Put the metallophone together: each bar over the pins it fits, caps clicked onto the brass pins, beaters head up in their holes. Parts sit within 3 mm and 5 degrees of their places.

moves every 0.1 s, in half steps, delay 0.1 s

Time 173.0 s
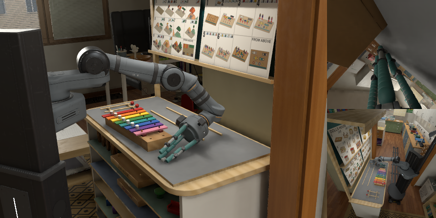C517 R497637547432531433522595522028e505576583

R520484519506500495500
R519488515513502488500
R518494508521502484500
R517500501525504480500
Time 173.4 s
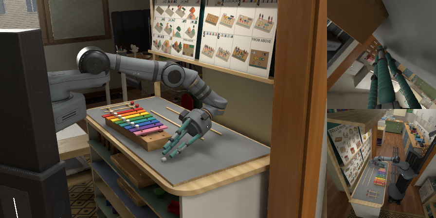C517 R502634550434539436527592528028e507565584

R516504497527504476500
R513504494527502473500
R507502493525502474500
R503500492525502474500
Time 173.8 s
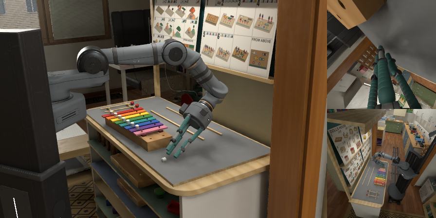C517 R504635549442562447543579544028e507544580

R498498491525502474500
R493496493524500473500
R490494495524500473500
R489494497524500476500
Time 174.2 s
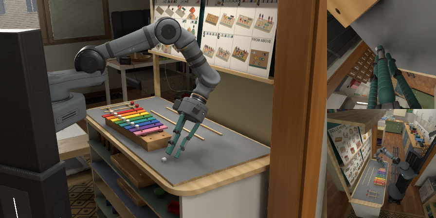C517 R503634548456581461558559556028e501524573

R488494495524500476500
R485494495524500473500
R485494498523500474500
R485496498523500474500
